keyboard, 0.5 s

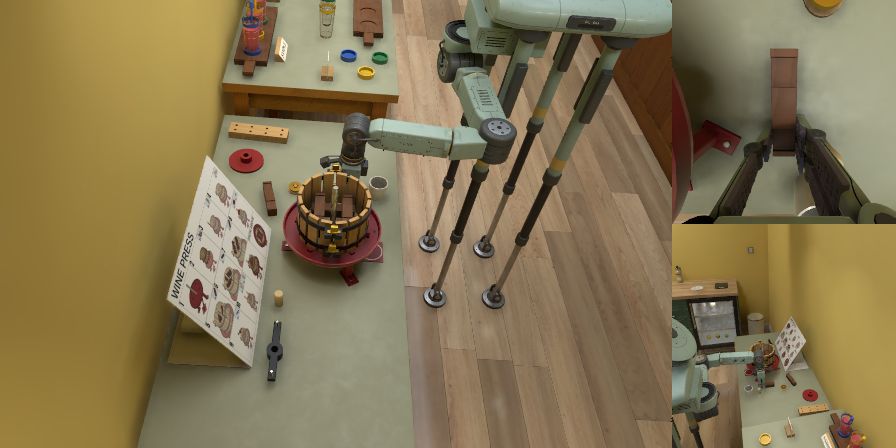R 104 1153 1142, -3 100 0, 3 0 100, 25. Base. Camera 1180, 5 74 67, 100 -6 0

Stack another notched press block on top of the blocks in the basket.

> r57 x25
